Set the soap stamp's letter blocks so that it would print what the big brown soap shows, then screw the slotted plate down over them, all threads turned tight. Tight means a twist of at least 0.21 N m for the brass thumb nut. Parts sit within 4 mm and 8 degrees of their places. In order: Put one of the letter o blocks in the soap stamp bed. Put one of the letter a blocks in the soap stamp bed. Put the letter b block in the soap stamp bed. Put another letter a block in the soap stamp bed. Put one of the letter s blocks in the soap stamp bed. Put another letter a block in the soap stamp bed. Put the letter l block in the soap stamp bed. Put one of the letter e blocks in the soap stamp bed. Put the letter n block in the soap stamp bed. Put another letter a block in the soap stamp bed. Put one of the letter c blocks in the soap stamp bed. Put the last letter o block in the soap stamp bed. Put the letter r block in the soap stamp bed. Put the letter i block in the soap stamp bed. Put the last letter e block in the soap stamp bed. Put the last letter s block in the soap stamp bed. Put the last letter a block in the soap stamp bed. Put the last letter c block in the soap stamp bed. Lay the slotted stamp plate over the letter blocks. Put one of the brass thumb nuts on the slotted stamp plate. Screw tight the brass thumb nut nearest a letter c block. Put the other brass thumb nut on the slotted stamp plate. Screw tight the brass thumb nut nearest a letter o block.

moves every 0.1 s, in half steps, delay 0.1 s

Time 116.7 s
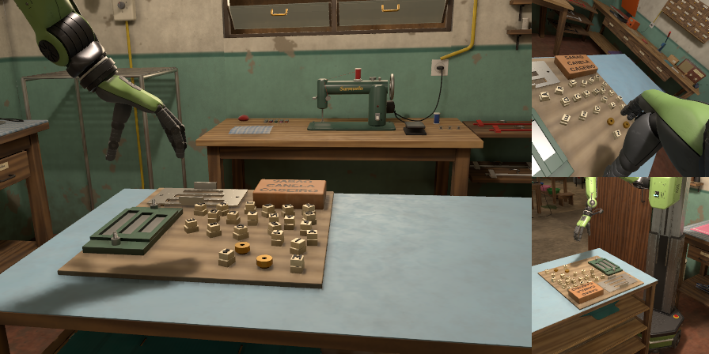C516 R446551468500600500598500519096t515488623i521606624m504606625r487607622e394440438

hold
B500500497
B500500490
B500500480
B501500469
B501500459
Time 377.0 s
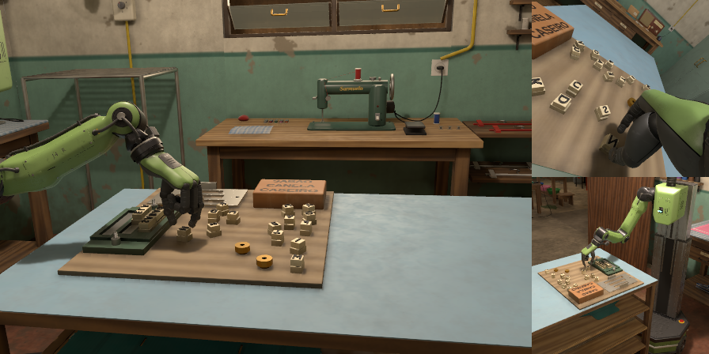C516 R457590487498600496593500464015t514526625i515568625m506543574r490541566e366566482

R502518502504504498500
R504532502508508496500
R502524500
R500508500
R500502500
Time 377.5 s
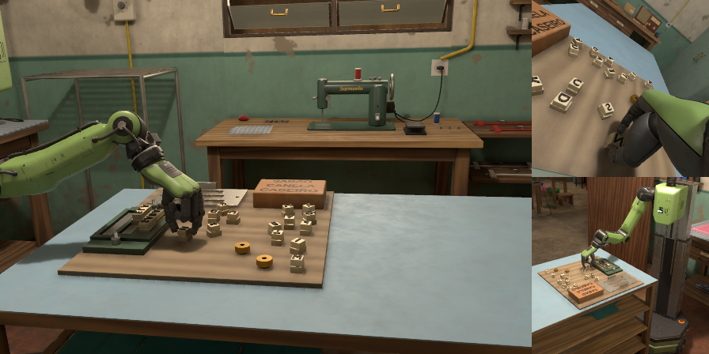C516 R457595488500600499592500461015t514526625i515568625m506543574r490541566e365567483

R500500500500502500500
hold
hold
Rt501505500i500496500
Rt501506500
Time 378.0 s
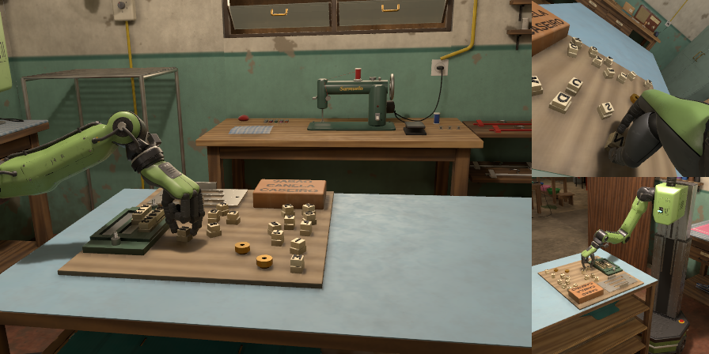C516 R457595487500600500592500460014t515527625i515567625m506543574r490541566e365567483

Ri500495500
Rt500505500i500495500
Rt500501500i500497500
Rt500503499i500498499m500500499r500500499
R500500500500500500500m500500498r500500498
Rt500506499i500496499m500500497
Rt500505499r500500498
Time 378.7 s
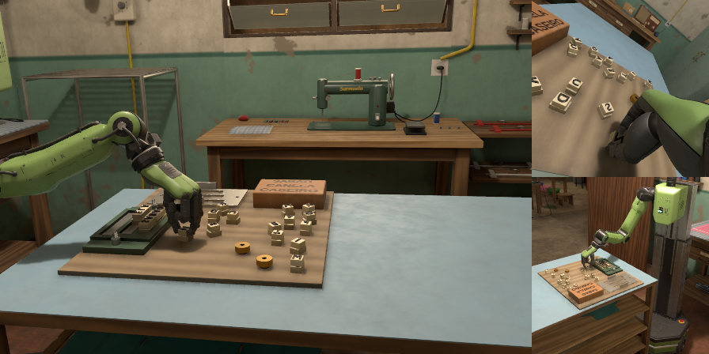C516 R457595487500600500592500460007t515532625i515564625m507543572r490541564e365567483

hold
hold
R500478500500502500500
R496454502500504500500
R480440509498502496500
R459442516496496494500
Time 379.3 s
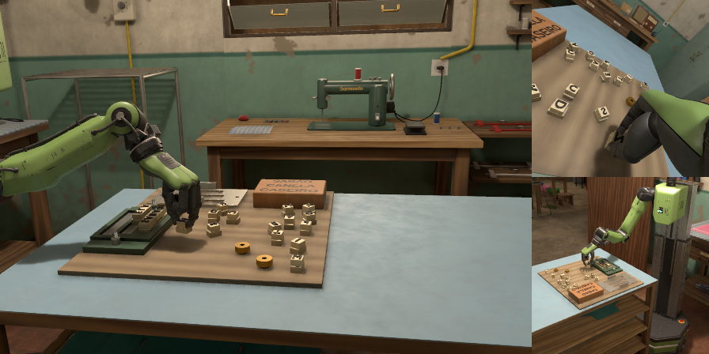C516 R456587488501600499591499459007t515532625i515564626m507543571r490541563e366566482

R427464526494484492500
R408486534494476490500
R406498535495474488500
R417502532496476490500
R439508525498480492500
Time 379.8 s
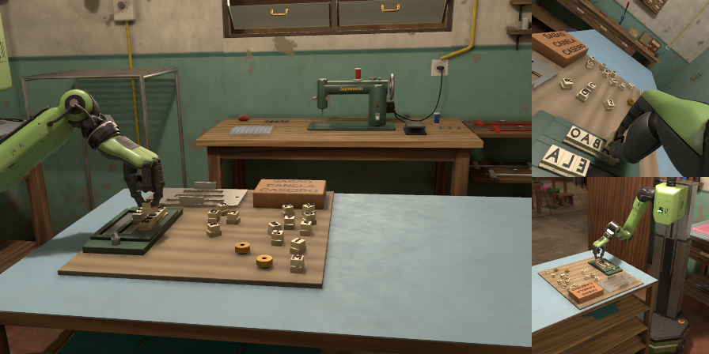C516 R434582495511599495597488477007t515532625i515564626m507543571r490541563e344569477

R459510518498484496500
R479508511500492498500
R492504506
hold
hold
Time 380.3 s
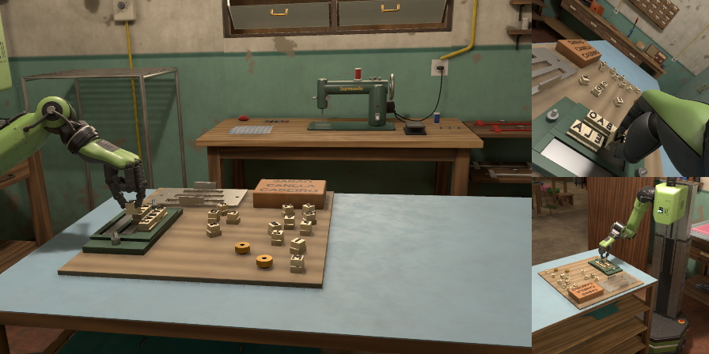C516 R429583498514599495598486484007t515532625i515564626m507543571r490541563e336569476

R500510500
R500522500502500500500
R500526500504500500500
R500524500
R500520502502500500500
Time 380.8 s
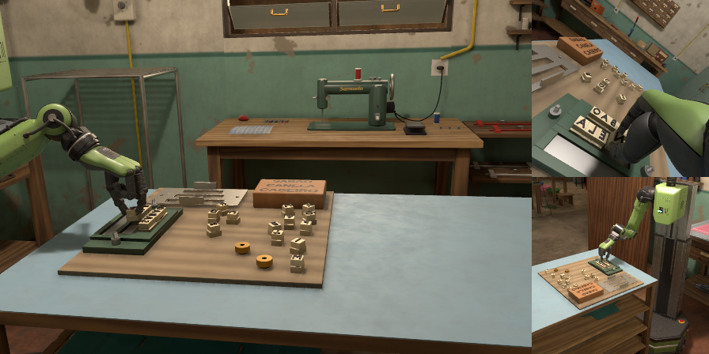C516 R429588498513599497598486484007t515532625i515564626m507543571r490541563e334569476

R500516502502500500500
R496508502502500500500
R494502502
R498502504498500504500
R504504504497500512500
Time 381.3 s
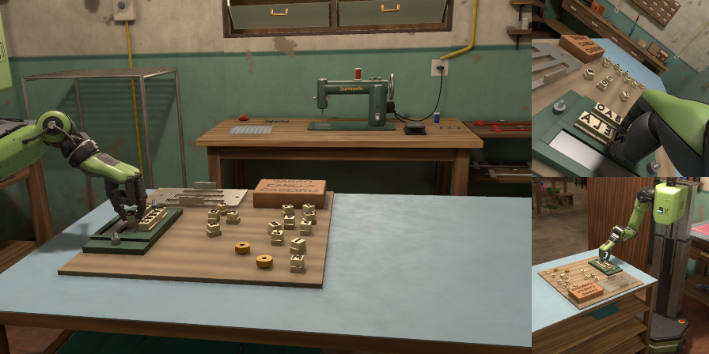C516 R428590498512599498598487484006t515532625i515564626m507543571r490541563e333569477

R508506504493500516500
R508504502495500516500
R504500502496500510500
R502500500
hold
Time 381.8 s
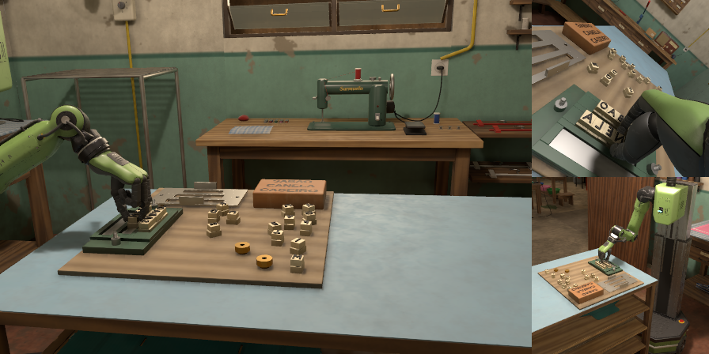C516 R429591499502600494599497484006t515532625i515564626m507543571r490541563e340571482

hold
Rt500503499m500500499
Rt500501500i500499500m500500499
Rt500499500i500501500m500500501
Rt500498500i500502500m500500501
Rt500497500i500504500
Rt500497500
hold
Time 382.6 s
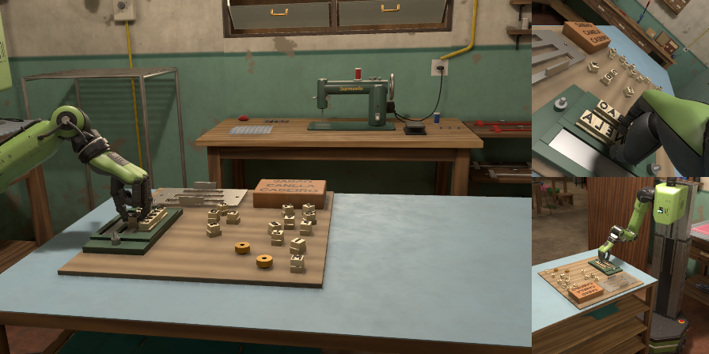C516 R429591499502600494599497484011t514529625i515566626m507544571r490541563e340571482

Ri499503500
hold
hold
Ri500503500
R500494500
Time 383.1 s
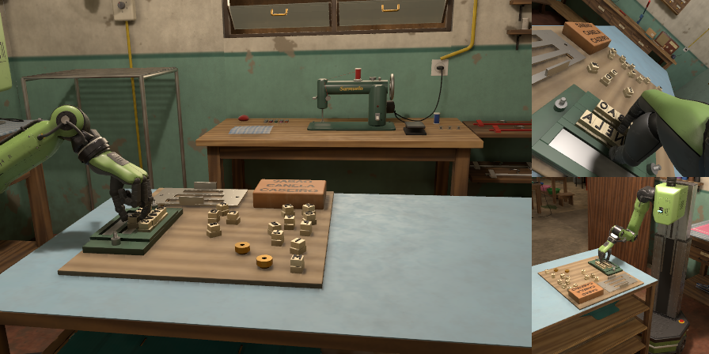C516 R429591499502600494599497484013t514528625i515567625m507544571r490541563e340571481

R500488500i500503500
R502478502498500500500
R504472502i500499500
R522474501500504500500t501499500i500497500r500500501
R544482500504508500500m500500502r500500502
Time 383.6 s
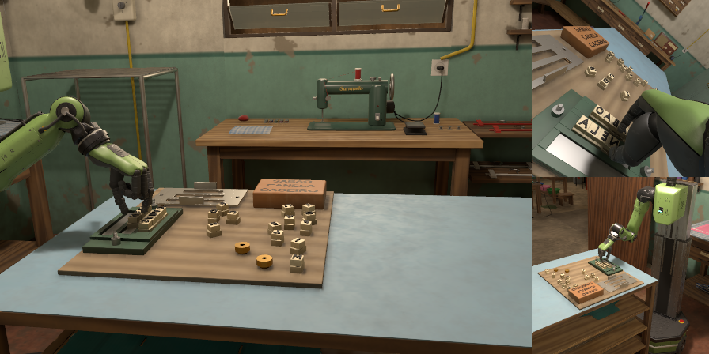C516 R431586499502600493598497483014t514528625i515569625m507543571r490541563e344571482

R574490500506512500500
R596496501508512500500r500500502
R612500501510514500500i500499500m499500501
R620500500510514498500
R624498500510512498500
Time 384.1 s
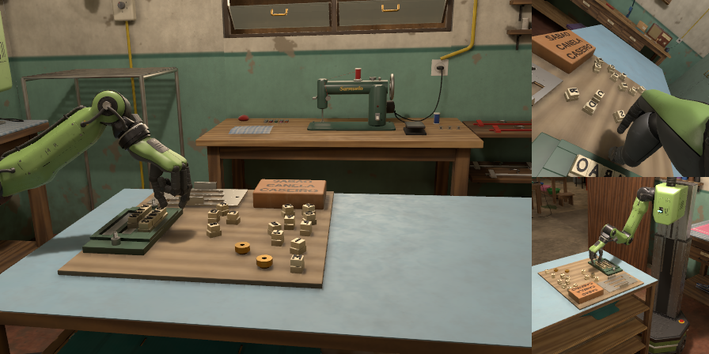C516 R457585499502600501596499472013t515527625i515567626m506543573r490541566e367568489

R624498498510510498500m500500501
R622500498510510496500
R622500498510508496500
R620500498510508496500
R614500499510506496500
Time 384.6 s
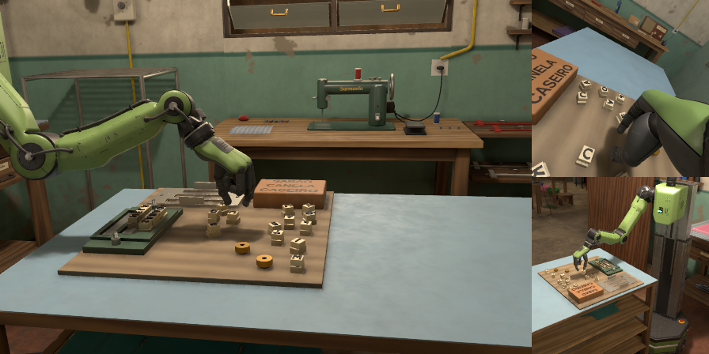C516 R489585500504599510593500463013t515527625i515567626m506543574r490541566e393554497

R600502499508506496500
R586502498508504496500
R562512497
R538526496502500498500
R518528497
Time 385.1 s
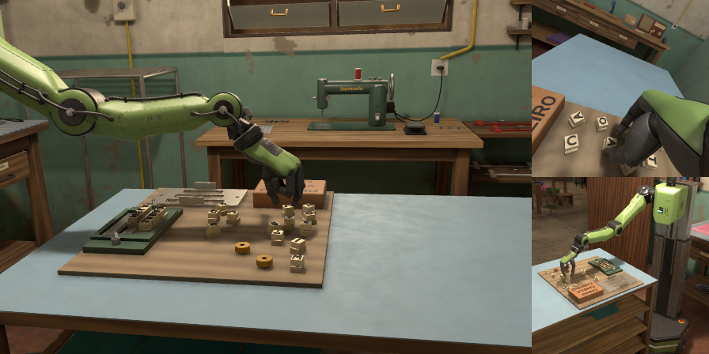C516 R509588500506599516592501461013t515527625i515567626m506543574r490541566e410535501

R506514498500500498500
hold
hold
hold
hold
R500512500t500499500i500501500
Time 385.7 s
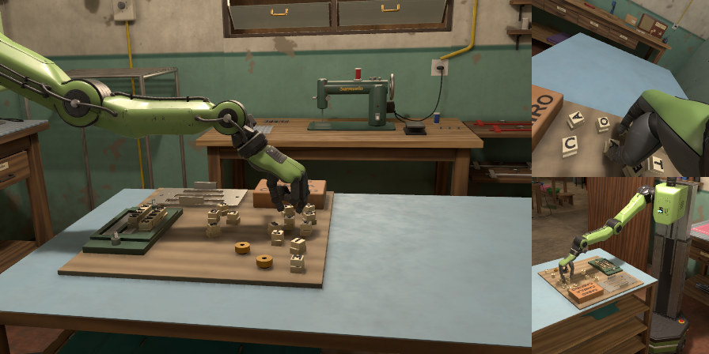C516 R510589500506599516592500461013t515527625i515567626m506543574r490541566e411533501

R498524500
R498526500500498500500
R500522500
R500512500
hold
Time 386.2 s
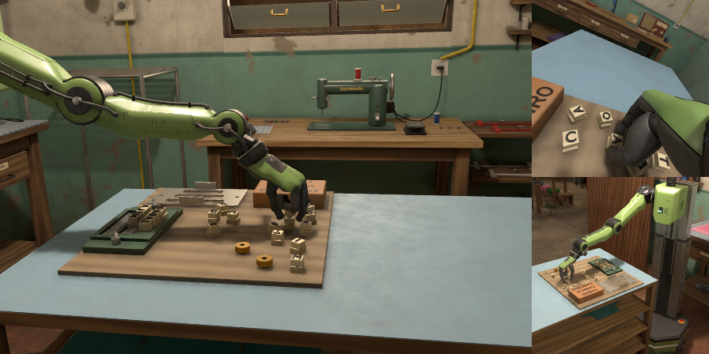C516 R510595500506599516593501462014t515526625i515568626m506543574r490541566e412531502

hold
Rt500505500i500495500
Rt500506500
Rt500506500i500494500
Rt500506500i500494500
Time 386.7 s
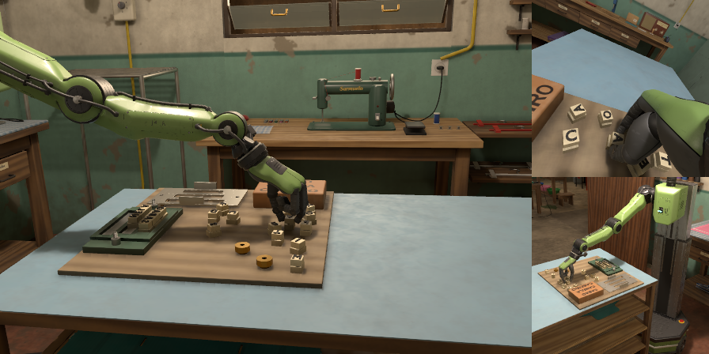C516 R510595500506599516593500462008t515530625i515564626m506543574r490541566e412531502

Rt500504499i500496499m500500499
Rm500500498r500500498
Rm500500497
Rr500500497
hold
hold
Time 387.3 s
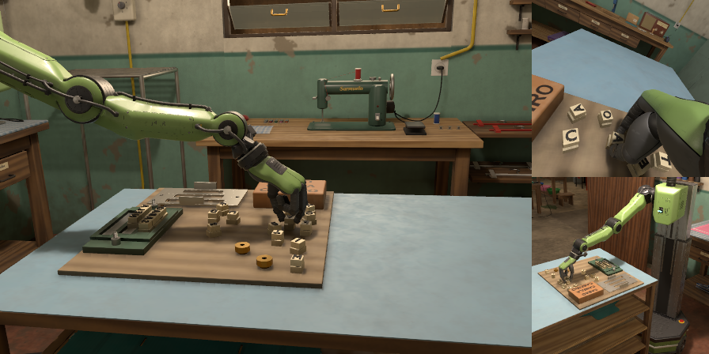C516 R510595500506599516593500462008t515531625i515563626m506543572r490541563e412532502

R500476500500502500500
R498452500
R480446493500506500500
R459452486500510500500
R437468479500512500500
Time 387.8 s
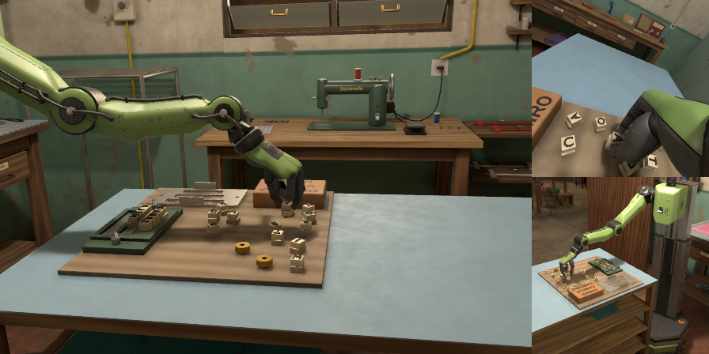C516 R506585498507599516591500458008t515531625i515563626m506543571r490541563e406540499

R417486472500516500500
R400498467500518500500
R392500463500520500500
R386502463500522502500
R386502461500524502500
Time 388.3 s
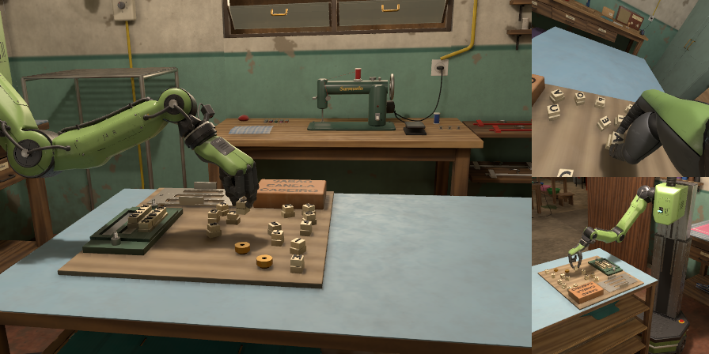C516 R480583489510598514582500443008t515531625i515563626m506543571r490541563e384559488

R388502461500526502500
R390504463500526502500
R406516468500522502500
R441540481500510500500
R474558491500498502500
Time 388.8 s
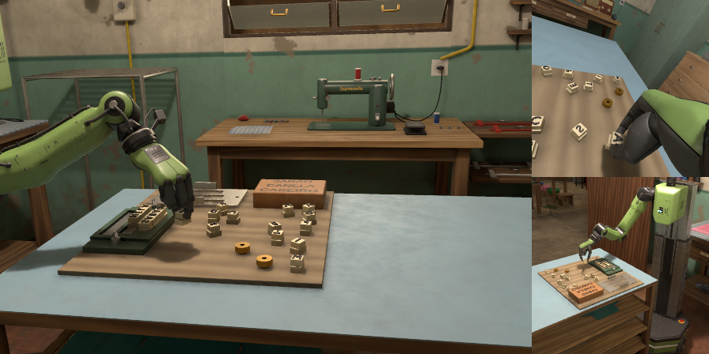C516 R455586481513598512571500429008t515531625i515563626m506543571r490541563e363564475

R494556498500494502500
R500540500
R500518500500498500500
hold
hold
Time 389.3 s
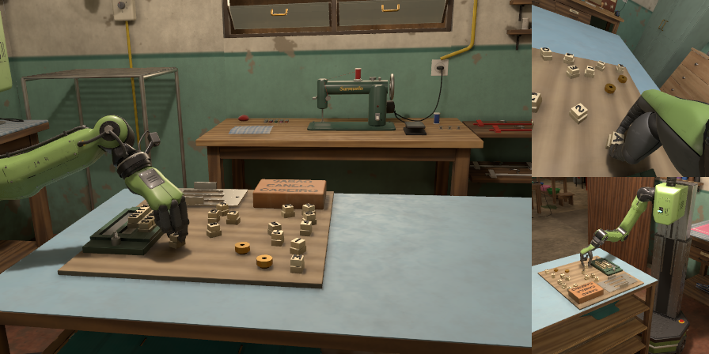C516 R454595480512598513573500431008t515531625i515563626m506543571r490541563e360566475

hold
R502500504486478511500
R504502506473456519500
R504502506467446522500
R504502506467444518500
R502502506469444514500
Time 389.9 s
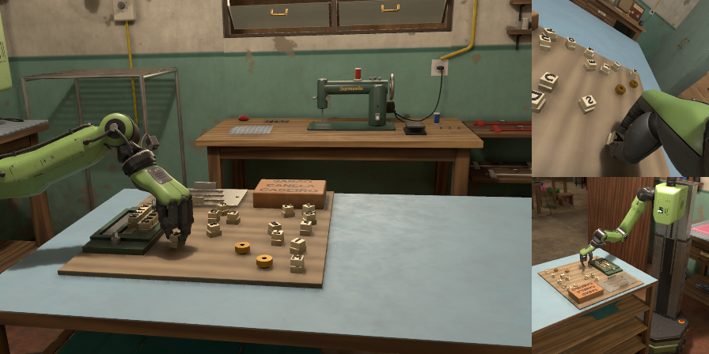C516 R454595480498600495590500457007t515531625i515563626m506543571r490541563e363566478

R498502508468444510500
R498502508468444506500
R496502506466442502500
R494504506464444498500
R494504506464444494500t499503499m500500499
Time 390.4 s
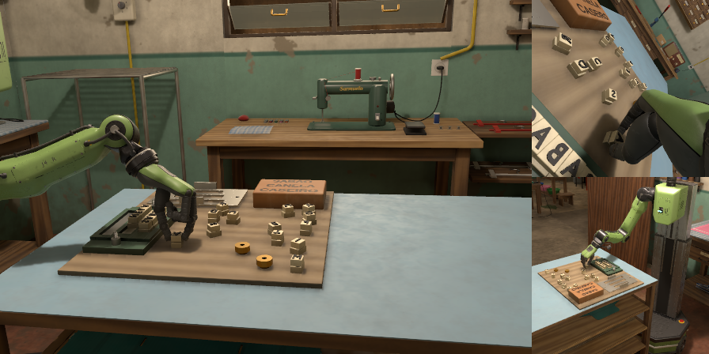C516 R454595481503593464600500508007t515531625i515563626m506543571r490541563e359567479

R494504506463446490500
R492506504463448488500
R492506504463450484500
R492506502465454480500
R494504502477470485500
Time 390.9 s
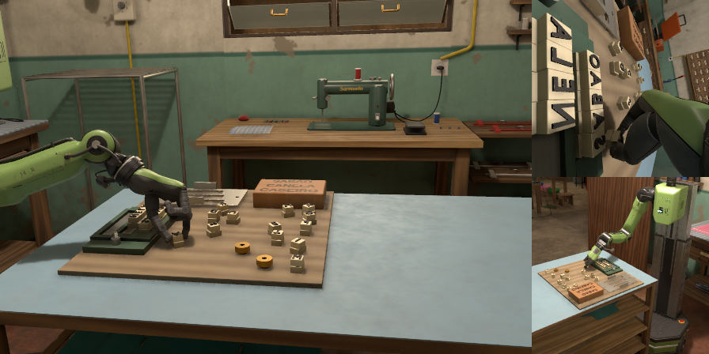C516 R454596481535575444585500553007t515531624i515563626m506544571r490541563e346569476

hold
hold
R500500500
Rt500502499
Rt500501500i500499500
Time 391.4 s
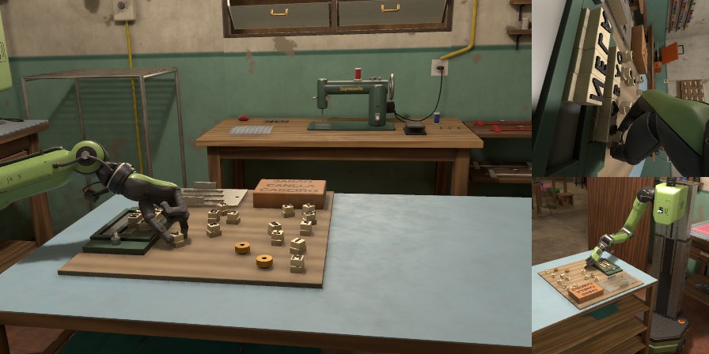C516 R454596481544569443579500561007t514531624i515563626m506544571r490541563e344568475

Rt500499500i500501500
Rt500498500i500502500
Rt500497500i500504500
Rt500496500i499505500
Ri500503500m500500501r500500501
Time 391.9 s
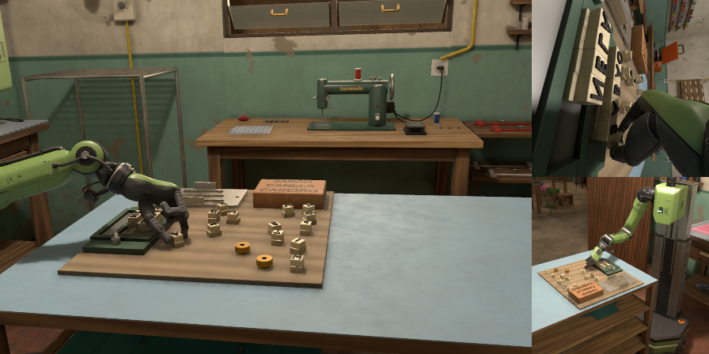C516 R454596481544569443579500561012t514528624i515566626m506543571r490541563e344568475

Rt501498500m500500502r500500502
Rr500500503
Rm500500502
Rm500500502
hold
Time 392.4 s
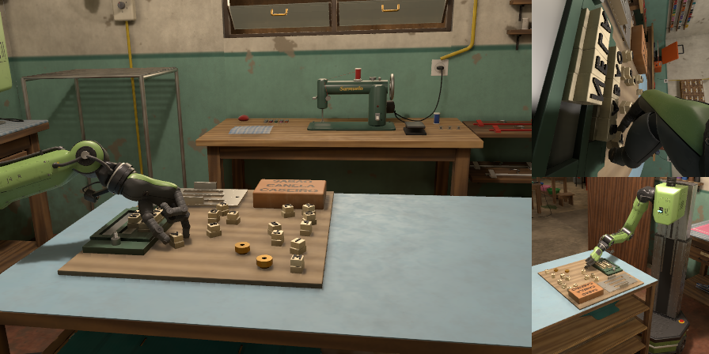C516 R454596481544569443579500561015t515526624i515568626m506543574r490541566e344568475

hold
R500494500
R500486500500502500500
R504478500510514506500
R506478500521530513500
R508482500533546518500
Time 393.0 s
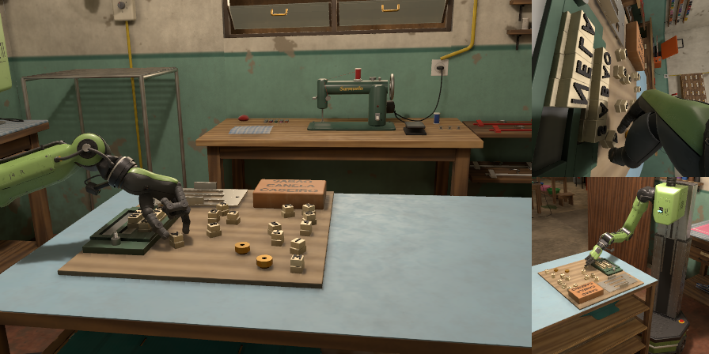C516 R454592481535575444585499552015t515526624i515568626m506543574r490541566e349568476

R508488498541556518500
R508492496543562514500
R508494494543564510500
R506496492542566504500
R504496492540568498500
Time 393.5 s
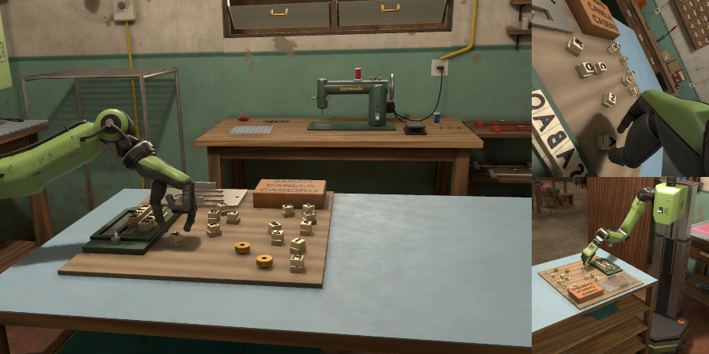C516 R454591481500595469600500498015t515526624i515568626m506543574r490541566e362566479

R502496490540568494500
R500498492537568488500
R498498492537566482500
R494500492537566476500
R492500492539562468500
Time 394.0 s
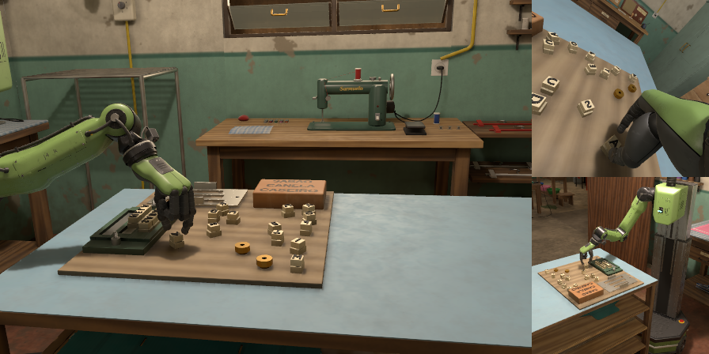C516 R454591481504600505580500440015t515526624i515568626m506543574r490541566e363565476

R492500494536554466500
R496500496525532477500
hold
R500500500502502498500
R500498500500500500500
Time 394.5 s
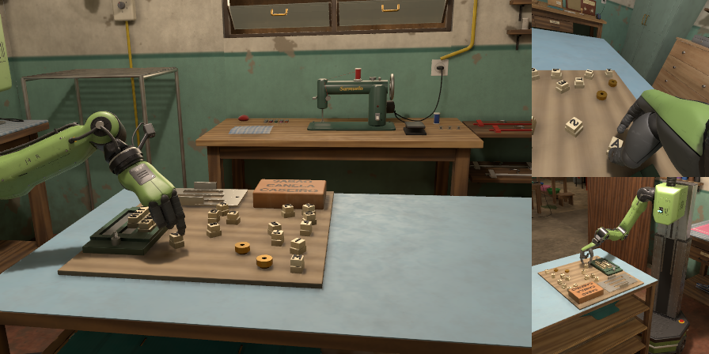C516 R454591480524595519562500422015t515526624i515568626m506543574r490541566e357565473

R500502500
R500514500500498500500
R500528498500496500500
R500522498
hold
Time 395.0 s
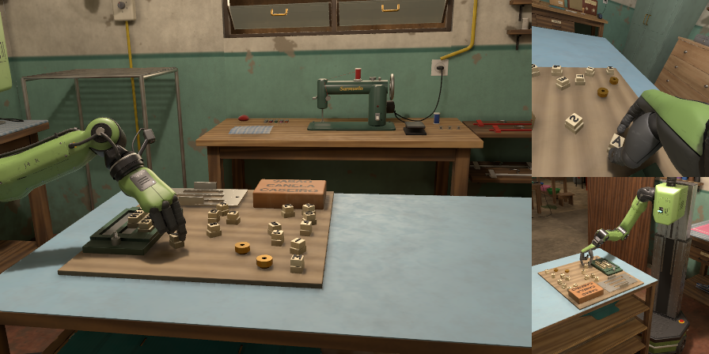C516 R454595480524595520564500423015t515526624i515568626m506543574r490541566e355566473

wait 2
Rt500505500i500494500
hold
Rt500505500i500493500
Rt500505500i500493500
Rt500502499i500496499
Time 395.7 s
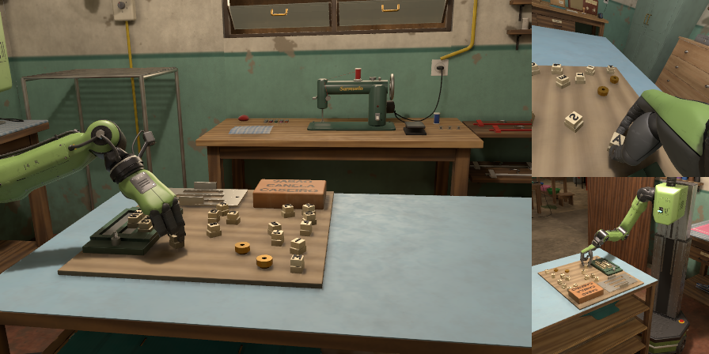C516 R454595480524595520564500423008t515530625i515563626m506543574r490541566e355566473

Rt500503499m500500498r500500499
Rr500500498
Rm500500497
Rr500500498
hold
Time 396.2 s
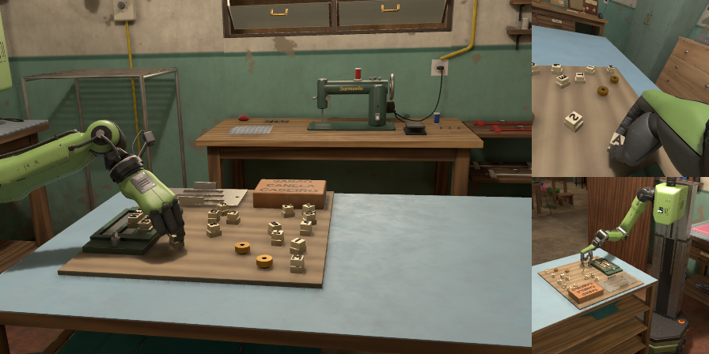C516 R454595480524595520564500423008t515530625i515562626m506544571r490541563e355566473

hold
R504500504485482515500
R506502506471462527500
R508502506465452530500
R506502506467448526500
R502502506467444520500
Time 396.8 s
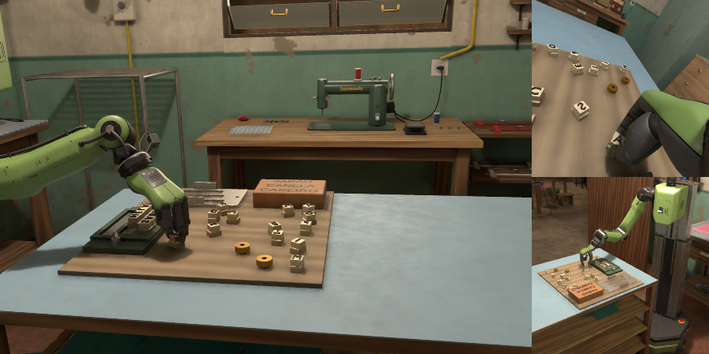C516 R455595480503600504582500443008t515530624i515562626m506544571r490541563e362565477

R500502506471448513500
R500502504480466509500
hold
hold
hold
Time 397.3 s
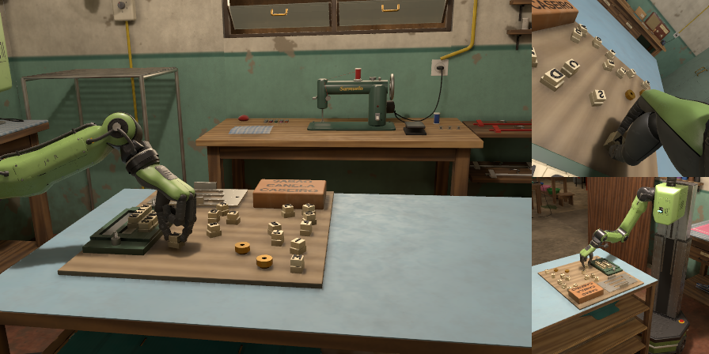C516 R454595480496599486596500470008t515530624i515562626m506544571r490541563e363566478

Rt500501500i500498500
Rt500499500i500499500
Rt500498500i500501500
Rt500497500i500503500
Rt500496500i500505500
Rt500497500
Rt500499500i499504500m500500501r500500501
Rm500500502r500500502
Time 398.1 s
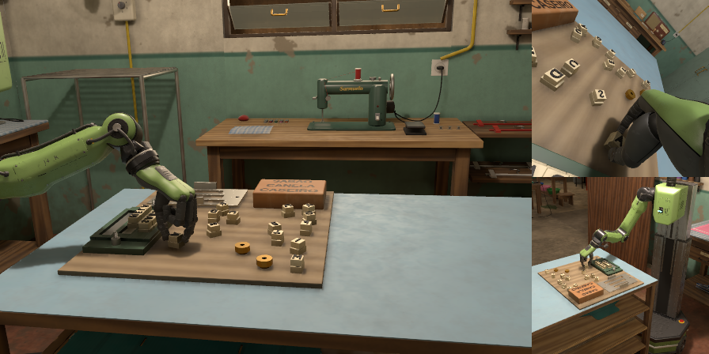C516 R454595480496599486595500470015t515525625i515567626m506544571r490541563e363566478

hold
Ri500500499m500500502r500500502
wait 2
R500496500
R500488500
R500480500504508498500
